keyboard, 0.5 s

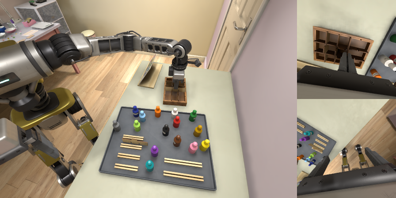R -268 293 69, 0 100 0, -79 0 -62, 110. L 125 495 515, 0 100 0, -14 0 -99, 2. Base. Camera 560, -3 75 66, 100 4 0

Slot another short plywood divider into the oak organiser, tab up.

L> f6 x2
